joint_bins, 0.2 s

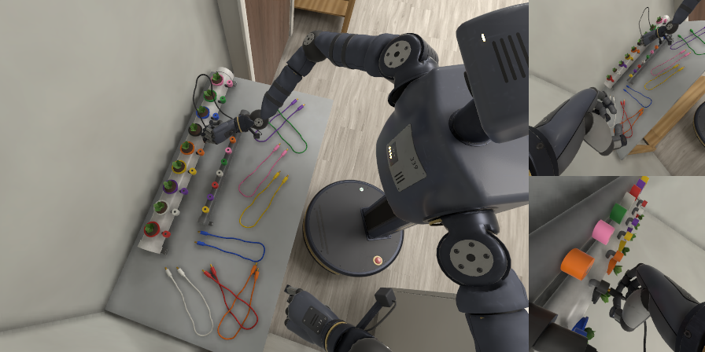R joints 42 49 -83 79 -61 -40 52, 657 -345 125, 82 -55 -17, 56 83 0, 0, tips 17 35 105, 19 57 107, 6 45 63, -10 43 56, -22 42 51. L joints 55 93 -40 134 100 -63 4, 380 282 401, 0 0 -100, -77 64 0, 11, tips 17 -29 106, 17 -66 108, 6 -43 74, -10 -40 66, -22 -39 60. Torso joints 783. Base. Camera 429 223 1106, 2 -33 -94, -99 11 -5

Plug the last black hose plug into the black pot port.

127 128 128 128 127 128 129 0 128 128 128 128 128 128 128 128 128 128 128 128 128 128 128 128 128 128 128 128 128 128 30 128 128 128 128 128 128 128 128 128 128 128 128 128 128 128 128 128 128 128
